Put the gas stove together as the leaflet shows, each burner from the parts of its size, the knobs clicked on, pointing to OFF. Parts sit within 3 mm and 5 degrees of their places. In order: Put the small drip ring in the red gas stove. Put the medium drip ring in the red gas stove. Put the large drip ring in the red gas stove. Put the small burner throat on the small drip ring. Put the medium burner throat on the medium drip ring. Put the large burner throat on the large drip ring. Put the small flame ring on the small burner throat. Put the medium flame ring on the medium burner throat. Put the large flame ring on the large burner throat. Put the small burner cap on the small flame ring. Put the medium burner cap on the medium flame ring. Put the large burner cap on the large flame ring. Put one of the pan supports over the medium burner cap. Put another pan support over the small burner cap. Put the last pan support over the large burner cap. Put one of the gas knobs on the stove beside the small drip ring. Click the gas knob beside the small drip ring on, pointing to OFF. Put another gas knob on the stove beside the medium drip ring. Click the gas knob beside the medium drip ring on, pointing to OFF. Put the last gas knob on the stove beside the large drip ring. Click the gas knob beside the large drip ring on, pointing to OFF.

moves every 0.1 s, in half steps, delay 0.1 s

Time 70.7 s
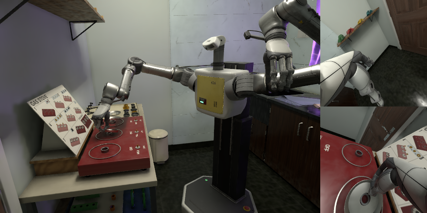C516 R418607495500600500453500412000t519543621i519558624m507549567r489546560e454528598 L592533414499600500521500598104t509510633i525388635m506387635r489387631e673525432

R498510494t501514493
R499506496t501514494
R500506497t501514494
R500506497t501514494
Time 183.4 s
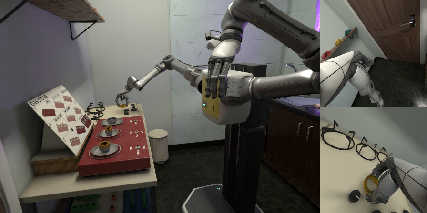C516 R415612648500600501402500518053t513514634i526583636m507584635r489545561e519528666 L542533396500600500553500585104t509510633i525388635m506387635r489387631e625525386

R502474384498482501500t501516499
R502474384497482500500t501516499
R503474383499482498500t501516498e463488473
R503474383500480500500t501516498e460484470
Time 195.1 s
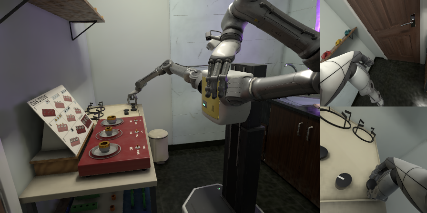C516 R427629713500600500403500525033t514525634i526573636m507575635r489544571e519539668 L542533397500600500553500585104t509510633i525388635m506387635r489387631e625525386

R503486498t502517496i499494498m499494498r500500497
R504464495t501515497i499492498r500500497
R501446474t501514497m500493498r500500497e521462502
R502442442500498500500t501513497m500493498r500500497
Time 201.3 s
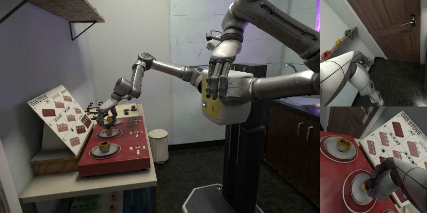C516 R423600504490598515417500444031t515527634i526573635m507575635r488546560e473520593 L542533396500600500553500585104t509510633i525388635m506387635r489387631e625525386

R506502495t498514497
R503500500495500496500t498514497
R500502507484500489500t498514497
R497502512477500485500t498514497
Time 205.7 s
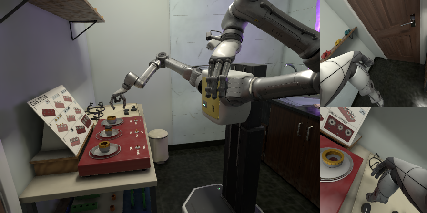C516 R420602599500600500400500507054t513515634i526586636m507586635r489543571e508524657 L542533396500600500553500585104t509510633i525388635m506387635r489387631e625525386

R497518614502526499500
R499516613500526500500
R499516613501524502500
R500516612501524502500
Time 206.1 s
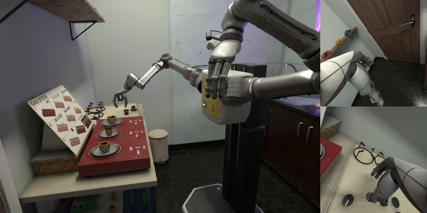C516 R420605620500600500403500523054t513515634i526586636m507586635r489543571e516527663 L542533396500600500553500585104t509510633i525388635m506387635r489387631e625525386

R499518613500526500500e522504513
R499520613500526500500e517502510
R497520611501524502500
R500524604503522500500
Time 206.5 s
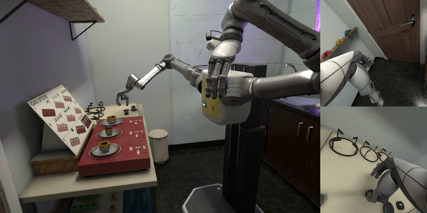C516 R419609643500600499408500540054t513515634i526586636m507586635r489543571e521528666 L542533396500600500553500585104t509510633i525388635m506387635r489387631e625525386

R501526599502520499500
R500526587500514500500
R501526572501508502500
R501526552501504502500
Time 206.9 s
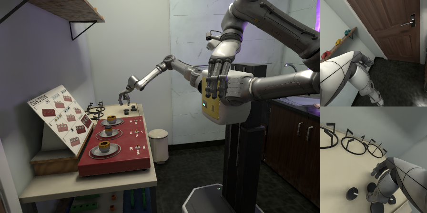C516 R419615662501600499414501550054t513515634i526586636m507586635r489543571e522530667 L542533396500600500553500585104t509510633i525388635m506387635r489387631e625525386

R502524533
R500520517
R503514508
R503506500
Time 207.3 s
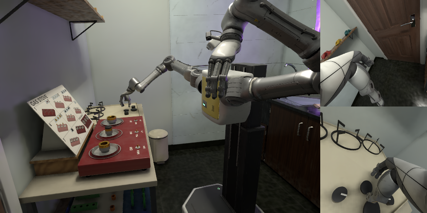C516 R418620669500600500414500551054t513515634i526586636m507586635r489543571e521531667 L542533396500600500553500585104t509510633i525388635m506387635r489387631e625525386

hold
R502498499
hold
hold
hold
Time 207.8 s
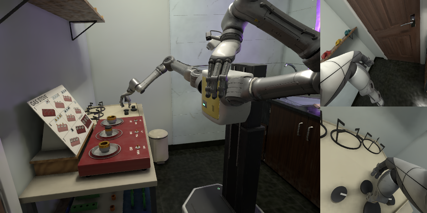C516 R418621669500600500414500551054t513515634i526586636m507586635r489543571e521532667 L542533396500600500553500585104t509510633i525388635m506387635r489387631e625525386

hold
R502498496
hold
R503498498
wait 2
R502508499
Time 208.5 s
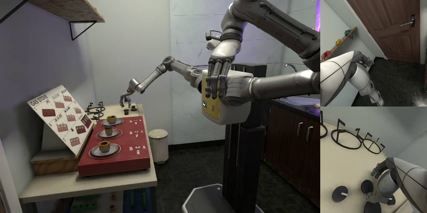C516 R419621668500600500414500551054t513515634i526586636m507586635r489543571e521532667 L542533396500600500553500585104t509510633i525388635m506387635r489387631e625525386

R502520499
R500528500
R500530500e482508493
R503526500e484502492
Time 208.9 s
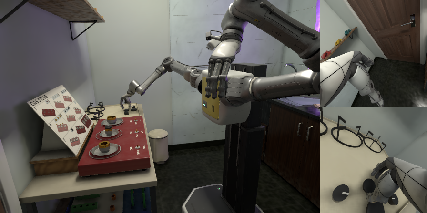C516 R418626668500600500414500551054t513515634i526586636m507586635r489543571e519533667 L542533396500600500553500585104t509510633i525388635m506387635r489387631e625525386

R503516500e489504496
hold
hold
R502498499
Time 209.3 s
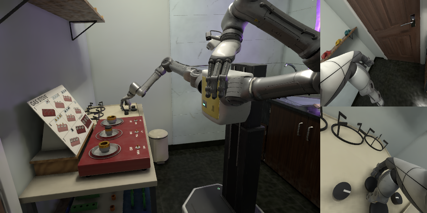C516 R419629668500600500414500551054t513515634i526586636m507586635r489543571e518534666 L542533396500600500553500585104t509510633i525388635m506387635r489387631e625525386

hold
Rt500502500i500498500m500498500
Rt501505500i500495500m500495500
Ri500495500m500495500
Rt501504500i500494500m500495500
Rt501504500i500494500m500495500
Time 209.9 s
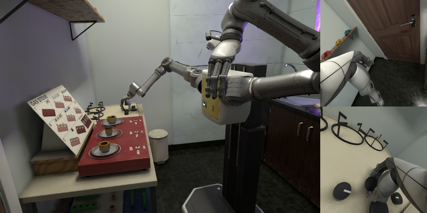C516 R419629668500600500414500551044t514520634i526580636m507581635r489543571e517534666 L542533396500600500553500585104t509510633i525388635m506387635r489387631e625525386

Rt500499500i500494500m500495500
Rt500503499i499498499m500499499
Rt501510499i499497499m500498499r500500498
Rt501517497i499496498m500496498r500500497
Rt501515498i499494499r500500497
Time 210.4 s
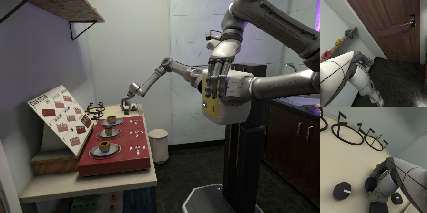C516 R419629668500600500414500551042t514520634i526578635m507579635r489543570e518534666 L542533396500600500553500585104t509510633i525388635m506387635r489387631e625525386

R500494500t501515498i499492499m500493499r500500497
R500474500t501514498i499491499m500492498r500500497
R502450499t501514498r500500497
R504422489t501514497r500500497
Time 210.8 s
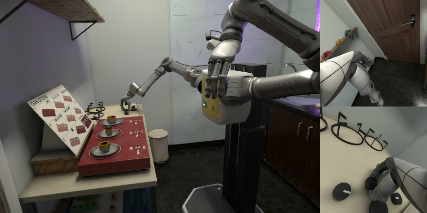C516 R418626668500600500414500551041t514521634i526578636m507579635r489544566e519532667 L542533396500600500553500585104t509510633i525388635m506387635r489387631e625525386

R505406474500498500500t501514497m500493498r500501497
R506412444500494500500t501515497r500501497
R504426415500490500500t501515497r500501497
R505446395502484499500t501515497r500501498
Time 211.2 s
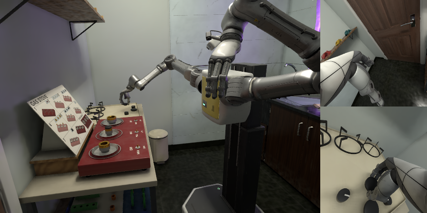C516 R419610661500600500413500549041t514521634i526578636m507579635r489544563e524528668 L543533396500600500553500585104t509510633i525388635m506387635r489387631e625525386

R507458388502480499500t501515497e486484488
R507468385499476498500t501514497i499492498r499502499
R508474382497476500500t501514497
R508482382499476498500t500514497
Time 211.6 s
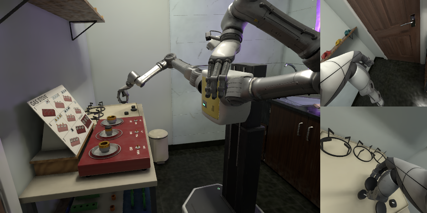C516 R420602638500600500407500536041t514521634i526578635m507579635r489546561e521526666 L542533396500600500553500585104t509510633i525388635m506387635r489387631e625525386

R507484381500476500500t501515498i499493499
R507486381500476500500t501515498e460488472
R508488382498476501500t500515498e457488469
R508488382497476500500t500515497e455488466
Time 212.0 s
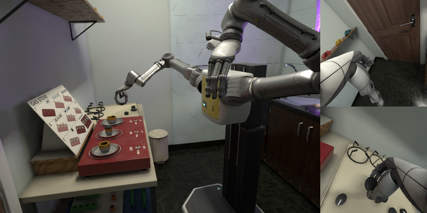C516 R421599611500600501402499518041t514521634i526578636m507579635r488547560e514524661 L542533396500600500553500585104t509510633i525388635m506387635r489387631e625525386

R509488384499476498500t500515497e452490461
R508486382500476500500t500515497e448490456
R508486382500476500500t500514497e448490454
R506488384500476500500t500514497e448490449
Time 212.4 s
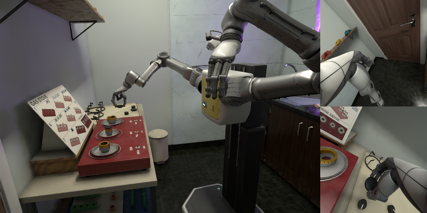C516 R422597589500600501400500503041t514521634i526578636m507579635r488547560e504521652 L542533396500600500553500585104t509510633i525388635m506387635r489387631e625525386

R506488384497476500500t500514497e448492446
R508486382497476500500t500515497e449490441
R509488384498476501500t500515497e448492436
R508488382500476500500t500515497e450490432
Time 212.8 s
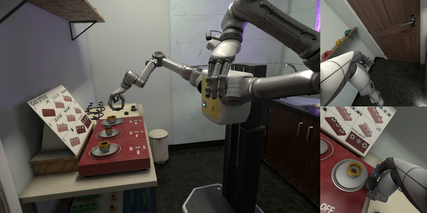C516 R423595562500600500401500484041t514521634i526578636m507579635r488547560e493519641 L542533396500600500553500585104t509510633i525388635m506387635r489387631e625525386

R506488384500476500500t500514497e451492427
R506488384498476501500t500514497e454492424
R507486385498476501500t500514497e459494424
R507486385498476501500t500515497e461494420
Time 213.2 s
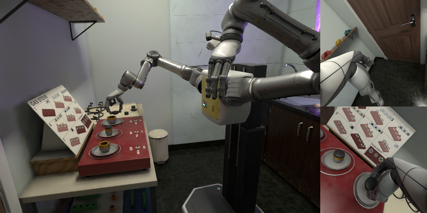C516 R424593538500600501405500468041t514521634i526578636m507579635r488547560e484517625 L542533396500600500553500585104t509510633i525388635m506387635r489387631e625525386

R507488385500476500500t500515497e464498417
R509486384498476501500t500514497e467500415
R507486385498476501500t500514497e472500411
R507486385497476500500t500514497e475500409
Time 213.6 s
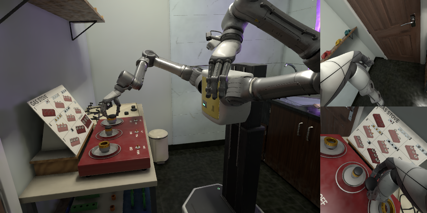C516 R426591517500600501411501454041t514521634i526578636m507579635r488547560e477517608 L542533396500600500553500585104t509510633i525388635m506387635r489387631e625525386

R507486385497476500500t500514498e479502404
R507490385498476501500t500514498e483506403
R507492385498476501500t500515498e486512403
R507494385498478501500t500515497e490516403
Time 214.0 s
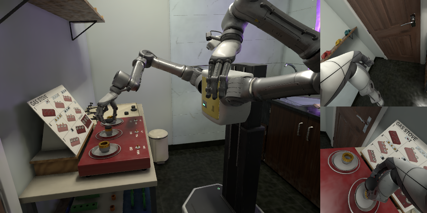C516 R427590492501600501421501439041t514521634i526578636m507579635r488547560e474517588 L542533396500600500553500585104t509510633i525388635m506387635r489387631e625525386

R507498388498478501500t500515497e494520398
R506506394498482501500t500515497e498526400
R505512402498488501500t500514497e502532404
R505522422498492501500t500514497e502534419
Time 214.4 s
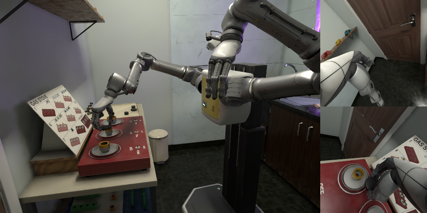C516 R428590469501600501430501428041t514521634i526578636m507579635r488547560e474521568 L542533396500600500553500585104t509510633i525388635m506387635r489387631e625525386

R503528440t500514497
R502528466t500515497
R502528486t500515497
R502518499t500514497
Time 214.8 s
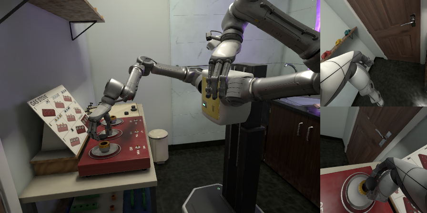C516 R428597457501600501432501427041t514521634i526578636m507579635r488547560e474527559 L542533396500600500553500585104t509510633i525388635m506387635r489387631e625525386

R500508503t500514497
Rt500514497
Rt500515498
R502498503t500515498
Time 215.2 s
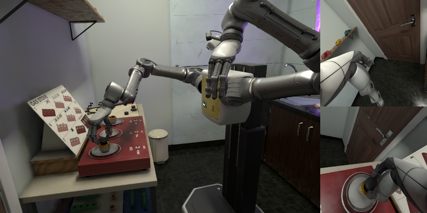C516 R428599457500600500432500427041t514521634i526578636m507579635r488547560e474528559 L542533396500600500553500585104t509510633i525388635m506387635r489387631e625525386

Rt500514498
Rt500515497
Rt500515497
R502496506t500515497
Rt500515497
